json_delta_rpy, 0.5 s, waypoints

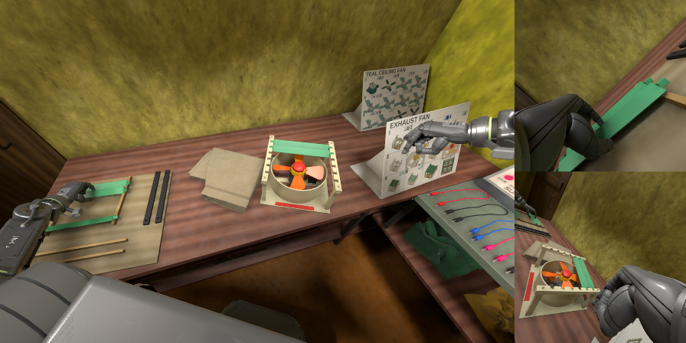R 580 -283 1083, 6 30 -95, 58 77 27, 0, tips 18 37 68, 15 40 104, 5 36 63, -8 34 56, -18 32 50. L 353 729 838, 39 17 -90, -83 -36 -43, 13, tips 12 -21 104, 13 -57 105, 5 -37 55, -8 -34 50, -18 -34 45. Base. Head 14 49. Camera 128 20 1414, 64 16 -75, 24 -97 0

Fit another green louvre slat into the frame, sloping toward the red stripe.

{"right": {"position": {"x": -0.2, "y": -0.2, "z": 0.1}, "rotation": {"roll": 0.0, "pitch": -0.1, "yaw": -0.5}, "thumb": {"thumb_x": 0.1, "thumb_y": 0.2, "thumb_z": 0.9}, "index": {"index_x": 0.6, "index_y": -1.3, "index_z": 0.3}, "middle": {"middle_x": 0.0, "middle_y": 0.0, "middle_z": -0.1}, "ring": {"ring_x": 0.0, "ring_y": 0.0, "ring_z": 0.1}, "little": {"little_x": 0.1, "little_y": 0.0, "little_z": -0.1}}, "left": {"position": {"x": 8.9, "y": -22.7, "z": 48.0}, "rotation": {"roll": -0.2, "pitch": -0.1, "yaw": 0.4}, "grip": 0.00, "thumb": {"thumb_x": 1.2, "thumb_y": -8.2, "thumb_z": -1.9}, "index": {"index_x": 1.0, "index_y": 8.5, "index_z": -1.8}, "middle": {"middle_x": 0.0, "middle_y": -0.7, "middle_z": -0.6}, "ring": {"ring_x": 0.0, "ring_y": 0.0, "ring_z": -1.0}, "little": {"little_x": 0.1, "little_y": -0.7, "little_z": -0.9}}, "base": {"forward": 0.2, "left": -0.2, "turn_left": 0.0}, "head": {"pan": -0.2, "tilt": 0.0}}
